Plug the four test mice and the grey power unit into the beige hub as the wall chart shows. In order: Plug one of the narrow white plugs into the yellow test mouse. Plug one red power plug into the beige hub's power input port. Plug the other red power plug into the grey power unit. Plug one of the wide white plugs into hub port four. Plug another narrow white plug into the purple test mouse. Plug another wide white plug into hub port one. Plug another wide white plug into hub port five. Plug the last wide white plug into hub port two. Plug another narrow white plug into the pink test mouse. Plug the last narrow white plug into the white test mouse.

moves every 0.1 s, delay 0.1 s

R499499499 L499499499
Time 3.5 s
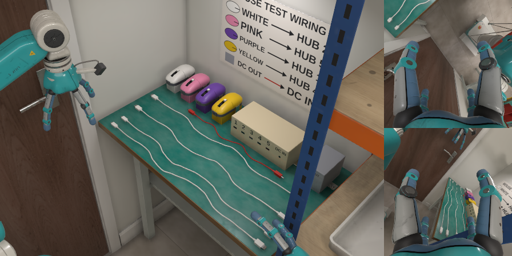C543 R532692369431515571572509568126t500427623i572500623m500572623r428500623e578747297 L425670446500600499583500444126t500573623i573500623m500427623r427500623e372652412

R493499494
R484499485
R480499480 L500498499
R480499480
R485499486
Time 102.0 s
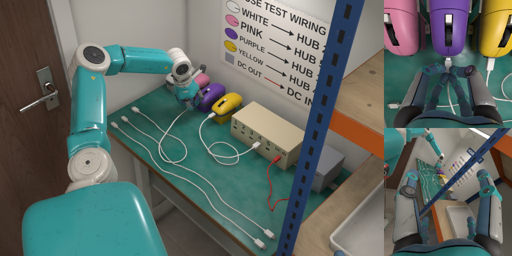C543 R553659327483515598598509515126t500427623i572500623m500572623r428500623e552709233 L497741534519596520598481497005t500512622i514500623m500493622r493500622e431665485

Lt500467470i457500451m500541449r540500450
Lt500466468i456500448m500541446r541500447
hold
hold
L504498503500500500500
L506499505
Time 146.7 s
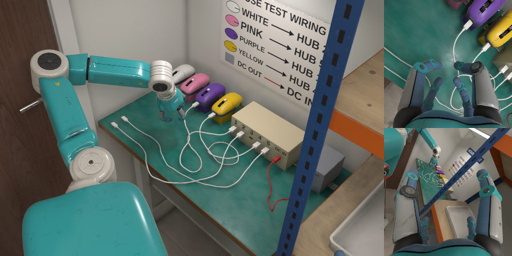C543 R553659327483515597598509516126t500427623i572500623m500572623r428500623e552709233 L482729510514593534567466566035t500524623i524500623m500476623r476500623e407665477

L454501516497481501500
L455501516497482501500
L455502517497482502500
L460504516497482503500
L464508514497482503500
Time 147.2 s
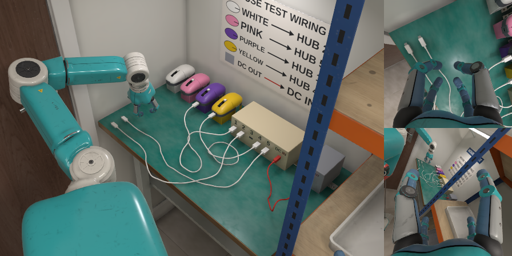C543 R553659327483515597598509516126t500427623i572500623m500572623r428500623e552709233 L457730519501595531541471587035t500524623i524500623m500476623r476500623e395666469

L470512513497482503500e499502500
L476515513497482503500
L482519511497483503500
L487521509497484503500
L493519507497487502500
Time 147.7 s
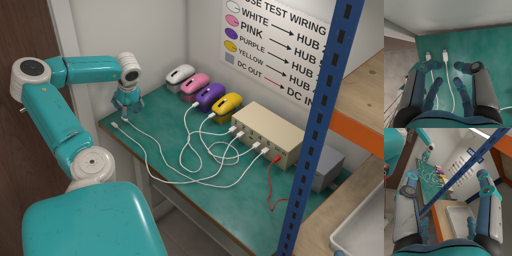C543 R553659327483515597598509515126t500427623i572500623m500572623r428500623e552709233 L443739525486596523511479597035t500524623i524500623m500476623r476500623e396666470

L497515505498490502500
L499507503499495501500
L500501500
hold
hold
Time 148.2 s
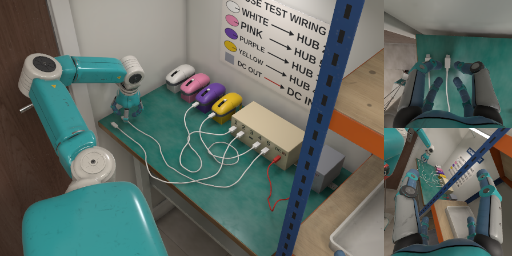C543 R553659327483515597598509515126t500427623i572500623m500572623r428500623e552709233 L442744527482597518500482598035t500524623i524500623m500476623r476500623e401666473

L498505501498502498500
L496511502496503496500
L497513501497503497500
L498512501498502498500
L499507500
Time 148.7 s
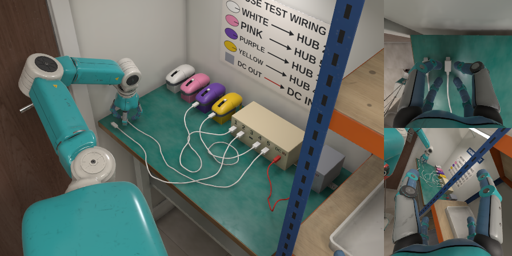C543 R553659327483515597598509515126t500427623i572500623m500572623r428500623e552709233 L441749527486598514503486599035t500524623i524500623m500476623r476500623e402666474

hold
hold
L500500499t500495500i495500500m500504500r504500500
L501500499
L500500500t500495500i495500500r504500500
L499500501t500495500i495500500m500504501r504500501
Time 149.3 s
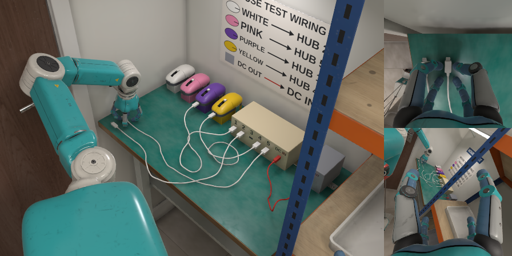C543 R553659327483515597598509516126t500427623i572500623m500572623r428500623e552709233 L442751527487598514503487599028t500521623i521500623m500479623r478500623e402666474

Lt500495500i495500500m500504501r504500501
L499501500t500495500i495500500m500504500r504500500
Lt500495500i494500500m500505500r506500500
Lt500497500i499500500m500505500
Lt500501500m500505500r505500500
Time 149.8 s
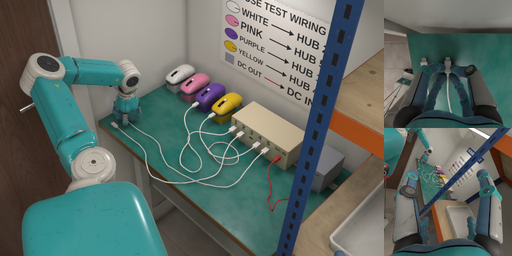C543 R553659327483515598598509516126t500427623i572500623m500572623r428500623e552709233 L442751527487598514503486599016t500514623i515500624m500484623r484500623e402666474

Lm500505500r506500500
L499501500m500505500r506500500
Lm500505500r506500500
Lt500493497i489500495m500509495r509500495
Lm500509494r509500494
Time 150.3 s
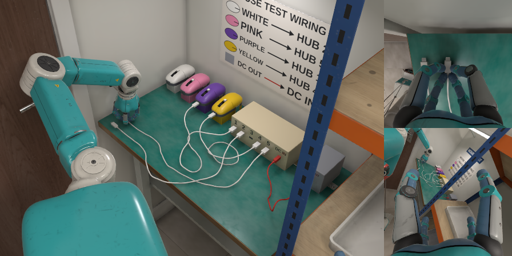C543 R553659326483515598598509516126t500427623i572500623m500572623r428500623e552709233 L442751527487598514503486599012t500515623i515500624m500490624r490500624e402666474

Lt500493497r509500494
Lm500508496
Lt500493497i488500495m500509496r509500495
Li487500494m500510494r511500494
L499500500t500491496i486500493m500512493r512500493
L498492500501501499500t500491495i485500492m500513492r513500492
L498483499502503499500t500490494i483500491m500514491r514500491e488502492
L499473497505508498500t500489494i482500490m500515491r516500490e481502487
L499469496508512498500t500488493i481500489m500516489r517500489e476501482
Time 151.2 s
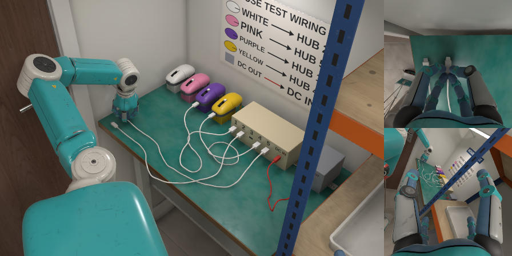C543 R553659327483515597598509516126t500427623i572500623m500572623r428500623e552709233 L441747527488598516505485599007t500512623i514500623m500492622r492500622e400666473

L499472496509514498500t500487493i480500488m500517489r518500489
L501478497509516499500t500486492i479500487m500519487r519500487
L505483499508517500500i477500487m500520487r520500487
L508487501506517501500t500485491i476500485m500521486r521500485
L510491502504518503500t500484490i475500484m500522485r522500484
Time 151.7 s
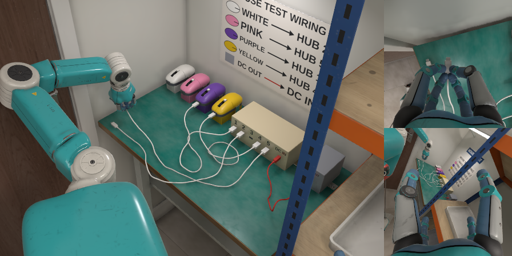C543 R553659327483515597598509516126t500427623i572500623m500572623r428500623e552709233 L442734526497594533531469590007t500512623i514500623m500492622r492500622e390667464

L512493503504518504500t500483489i474500482m500523483r523500483
L513495504503518505500t500482489i473500481m500524482r524500482e504502505
L514496505502518505500i472500480m500525481r525500481e506503507
L515498505502518505500t500481488i471500479m500526480r526500480
L515498505502518505500t500480487i470500478m500527479r527500479
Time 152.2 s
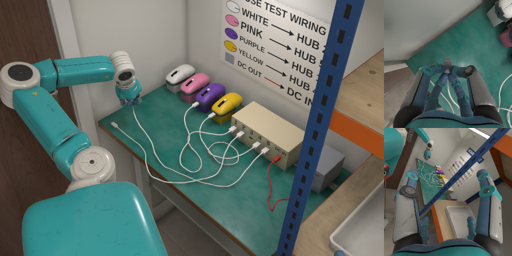C543 R553659327483515597598509515126t500427623i572500623m500572623r428500623e552709233 L449731528502592539561468572006t500512623i514500624m500492622r493500622e391667465

L515498506501518506500t500479486i469500477m500528478r528500477
L516500506501518506500i468500476m500528477
L516501506501518505500t500478485i467500475m500529476r530500475
L516501506500518505500t500477484i466500473m500530474r530500474
L516502506500518504500t500476483i466500472m500531473r531500472
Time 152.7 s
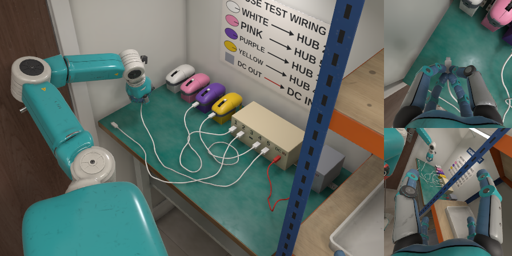C543 R553659327483515597598509515126t500427623i572500623m500572623r428500623e552709233 L458732532507592539585474546006t500512623i514500624m500492622r493500622e397666470

L516504507500518503500i465500471m500532472r532500472
L515505507499519502500t500475482i464500470m500532471r533500470
L515507507498519501500t500474481i463500468m500533469r533500469
L515509507497518499500t500474480i463500467m500534468r534500467
L513511506497517497500t500473480i462500466m500534467
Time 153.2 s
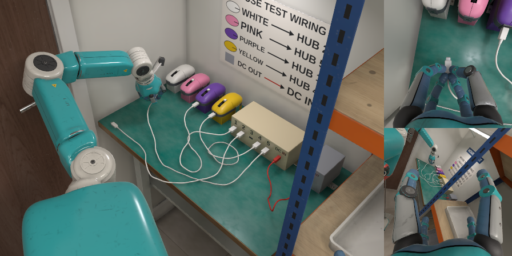C543 R553659327483515598598509515126t500427623i572500623m500572623r428500623e552709233 L467735535515593534597479514006t500512623i514500624m500493622r493500622e404666475

L510509505497513496500t500473479i462500465m500535466r535500466
L506507504497509497500
L503503502
L501500500500501499500
hold
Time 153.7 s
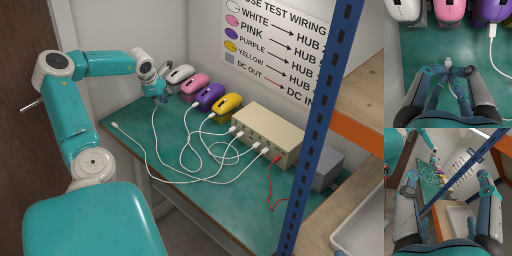C543 R553659327483515597598509515126t500427623i572500623m500572623r428500623e552709233 L472740538526593525597475495006t500512623i514500624m500493622r493500622e408666478

hold
L506500506499500502500
L513500512497500504500
L519501516497499504500
L521501517497499504500
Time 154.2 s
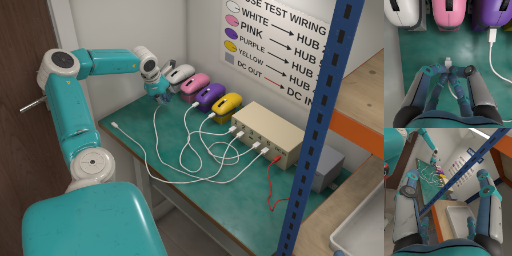C543 R553659327483515598598509515126t500427623i572500623m500572623r428500623e552709233 L475740540523594523597477495006t500512623i514500624m500493622r493500622e413666480

L517500515498499503500
L512500511
L507499507500500501500
L505498505
L504498504
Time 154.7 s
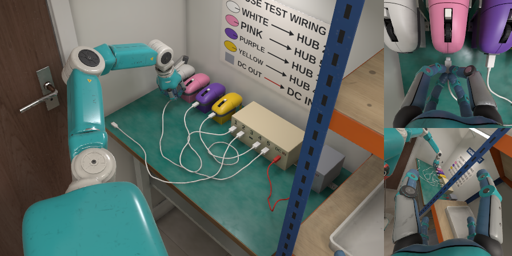C543 R553659327483515597598509515126t500427623i572500623m500572623r428500623e552709233 L483741547518596520598482497006t500512623i514500624m500493622r493500622e427668485

L502499503
L503499503t500470475i459500459m500537460r538500459
L504499503t500467471i457500452m500540453r540500452
L504499503501500499500t500465467i455500446m500541447r541500446
hold
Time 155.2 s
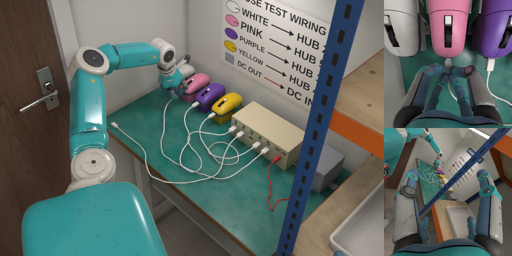C543 R553659326483515598598509515126t500427623i572500623m500572623r428500623e552709233 L484740548518596520598483497006t500512623i514500624m500493622r493500622e429668485

hold
L504499503
L505499504501500499500
L507499505502500500500
L508499506503500501500
L506499505501500499500
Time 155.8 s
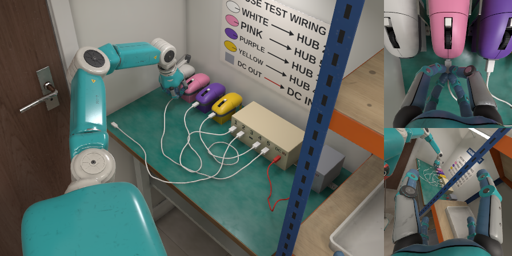C543 R552659326483515598598509516126t500427623i572500623m500572623r428500623e552709233 L485740549517596521598483497006t500512623i514500624m500493622r493500622e430668486

L504499504499500497500
L503499503
L502499501
L501499500
L499499499
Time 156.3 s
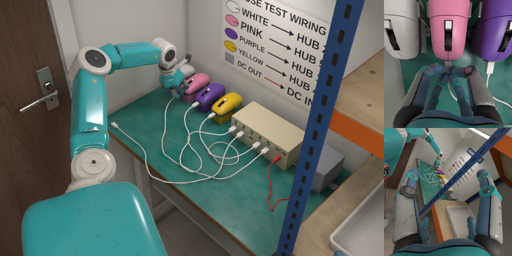C543 R553659327483515598598509516126t500427623i572500623m500572623r428500623e552709233 L485741549518596520598482497006t500512623i514500624m500493622r493500622e430669486

hold
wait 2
L500499499t500468471i457500452m500539453r539500453
L500499500t500483487i472500477m500523479r523500479
L499499499t500504498i499500496m500495497r495500497
L499499498t500512501i510500500m500483501r483500501
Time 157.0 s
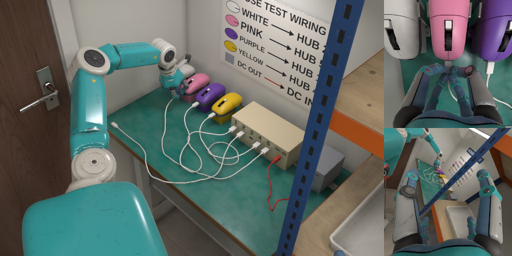C543 R553659327483515597598509516126t500427623i572500623m500572623r428500623e552709233 L485741549519596521598481497006t500512622i514500623m500492622r493500622e430668485

L498498498t500514502i512500500m500481502r481500502
Lt500510502i512500501m500485503
Lt500503500i505500500m500494501r494500501
Lt500499500i501500500m500499500
L499497499m500501500r501500500
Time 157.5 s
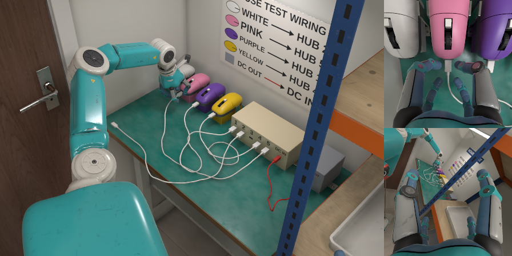C543 R553659327483515597598509516126t500427623i572500623m500572623r428500623e552709233 L485741549519596521598481497037t500525623i525500623m500475623r475500623e429668485

L495488496502498500500
L491479493503494500500
L488477491504489500500
L486480490506486499500
L484485490507484498500
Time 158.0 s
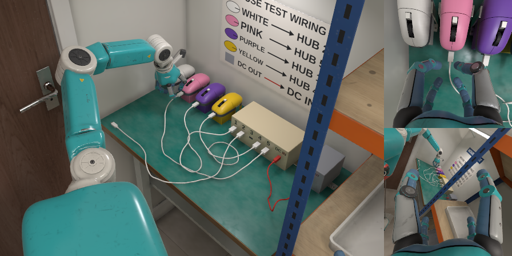C543 R553659327483515597598509516126t500427623i572500623m500572623r428500623e552709233 L481733546516595528598481507035t500524623i525500623m500476623r476500623e422666483

L483489489506483498500
L481492488504482497500e476504491
L479494486502482496500
L477496484500483495500
L474498484499482495500
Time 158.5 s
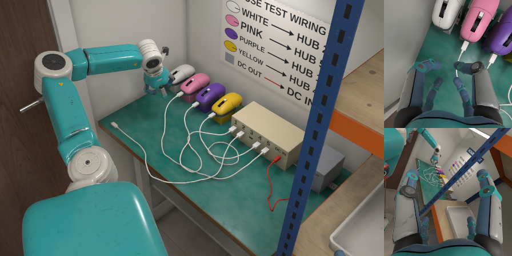C543 R553659327483515597598509516126t500427623i572500623m500572623r428500623e552709233 L471728539510591540590474536035t500524623i525500623m500476623r476500623e408667478

L475499484498482495500
L474500484497483495500
L474500483497483496500
L474500483497482496500
L475501484497482497500
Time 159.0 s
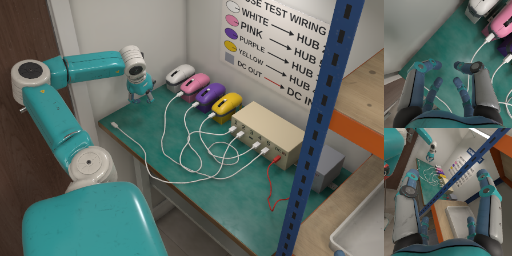C543 R553659327483515597598509516126t500427623i572500623m500572623r428500623e552709233 L456729530505592539570469564035t500524623i525500623m500476623r476500623e396669470

L475501484496482498500e484505487
L475501484496482498500e485506487
L475502485496482498500e487503488
L477505486496482499500e491501491
L480508488496482500500e495499494
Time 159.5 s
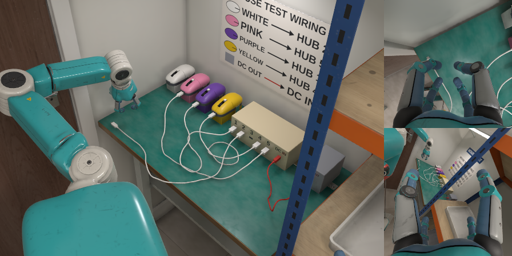C543 R553659327483515597598509516126t500427623i572500623m500572623r428500623e552709233 L443730522496594533542472586035t500524623i525500623m500476623r476500623e387670463

L483512492496483501500e499500498
L486515496496483501500e502500502
L490519499496483501500e506500507
L493522501496484501500
L496519503497487501500
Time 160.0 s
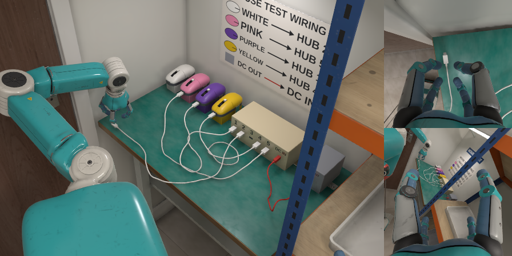C543 R553659327483515597598509515126t500427623i572500623m500572623r428500623e552709233 L435739518486596523512479597035t500524623i525500623m500476623r476500623e387670462

L498514503498491501500
L499507501499495501500
hold
L500499500
hold
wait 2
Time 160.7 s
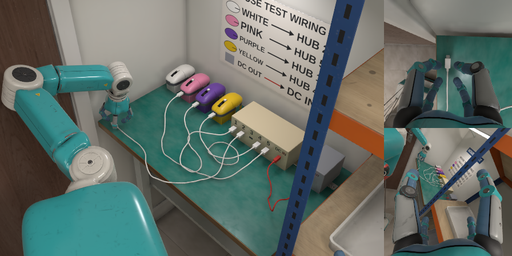C543 R553659327483515597598509516126t500427623i572500623m500572623r428500623e552709233 L434744519482597518501482598035t500524623i525500623m500476623r476500623e391670466

L498505500498501498500
L497512501496502496500
L497514502496502496500
L498512501
L499506500
hold
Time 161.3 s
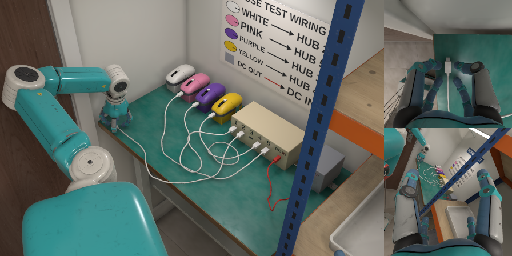C543 R553659327483515597598509516126t500427623i572500623m500572623r428500623e552709233 L433750520487598514503486599035t500524623i525500623m500476623r476500623e391670467

Li499500501
Lm500500501r500500501
Lt500496500i497500500m500503500r503500500
L500500499i495500500m500504500r504500500
Lt500495500i495500500m500505500r505500500
Lt500495500i495500500r504500500
L499500501t500495500i495500500m500504500r504500500
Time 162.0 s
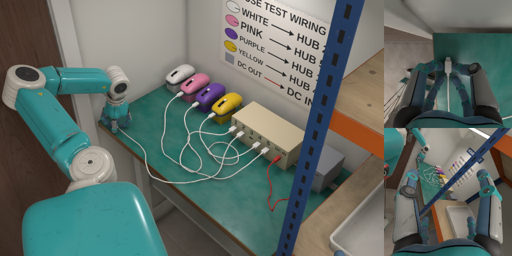C543 R553659327483515597598509516126t500427623i572500623m500572623r428500623e552709233 L434751519487598514503486599025t500519623i520500623m500480623r480500623e391670467

Lt500495500i495500500m500504500r504500500
Lt500495500i495500500m500504500r504500500
L499501500t500495500i494500499m500504500r504500500
Lt500501500i499500499m500504500r504500500
Lm500504500r504500500
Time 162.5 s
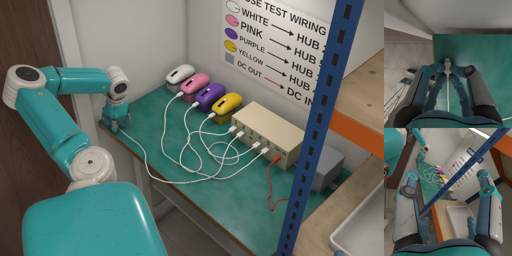C543 R553659327483515598598509516126t500427623i572500623m500572623r428500623e552709233 L433751520486598514503486599014t500513624i515500624m500486623r485500623e392670467

Lm500504500r505500500
Lm500504500
Lm500504500r505500500
Lt500493497i491500496m500508496r509500496
Lm500508495
L499501500i491500496r508500495
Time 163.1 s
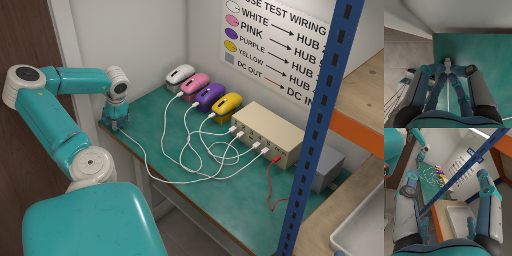C543 R553659327483515598598509516126t500427623i572500623m500572623r428500623e552709233 L434751519487598514503486599009t500513623i515500623m500490623r491500623e392670467

hold
Lt500495498i491500496m500507497r508500495
Lt500494497i490500495m500508496r509500495
L499499500t500493497i488500495m500510495r510500495
L499492500500501500500t500492496i487500494m500511494r511500494
L499482500501503500500i486500493m500512493r512500493e492503493
L498471498504508500500t500490495i484500492m500513492r514500492e487503488
L497467498506513501500t500489494i483500491m500515491r515500491e484501484
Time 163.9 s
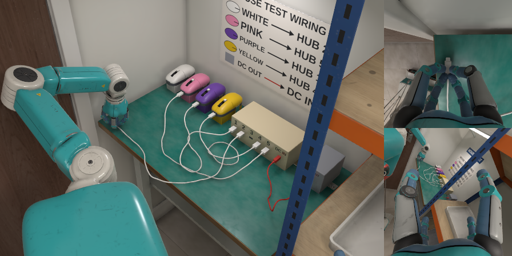C543 R553659327483515597598509516126t500427623i572500623m500572623r428500623e552709233 L433747520487598515505486599007t500512622i514500623m500492622r492500622e390670466

L498471500506516502500i482500490m500516490r516500490e488499487
L501477503505518503500t500487493i481500489m500517489r517500489e492499491
L504484507504518504500i480500488m500518488r518500488e497500497
L507489510502518504500t500486492i479500487m500519487r519500487
L510492512501519504500t500485491i477500486m500520486r521500486
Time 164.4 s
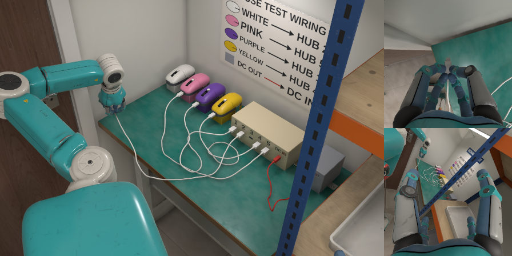C543 R553659327483515597598509516126t500427623i572500623m500572623r428500623e552709233 L434734521489595528534477591007t500512623i514500623m500492622r492500622e385670460

L511494514501519505500t500484490i476500485m500521485r522500485
L512495515500518505500t500483490i475500484m500523484r523500484
L513496516500518505500t500482489i474500482m500523483r524500482
L513498517500518505500t500482488i473500481m500525482r525500481
L513499517499518505500t500481488i472500480m500526481r526500480
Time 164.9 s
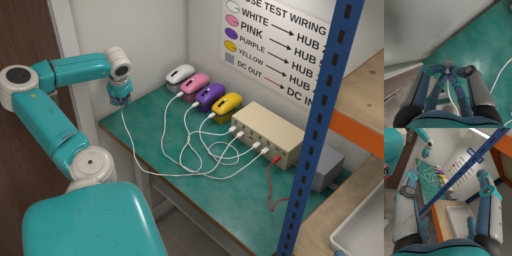C543 R553659327483515597598509515126t500427623i572500623m500572623r428500623e552709233 L440731529492594532565481573007t500512623i514500623m500492622r492500622e390669465

L514499518499519505500t500480487i471500479m500526479r527500479
L514500518499519505500t500479486i470500478m500527478r528500478e516501513
L514501517499519504500i469500477m500528477r528500477e515502512
L514502517499519502500t500478485i468500476m500529476r529500475
L513503518499519501500t500477484i467500474m500530474r530500474
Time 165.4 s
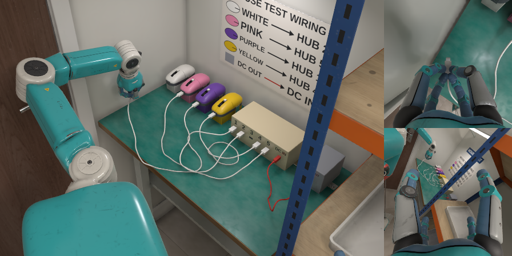C543 R553659327483515597598509515126t500427623i572500623m500572623r428500623e552709233 L448732539495594532588489546006t500512623i514500623m500492622r492500622e399668472

L513504517499519500500t500476483i467500473m500531473r531500473
L512506516499518497500i466500472m500531472r532500472
L511507515499518495500t500475482i465500471m500532471r532500471
L509509514499517493500t500474481i464500470m500533470r533500469
L508510512499516492500t500474480i464500468m500534468r534500468
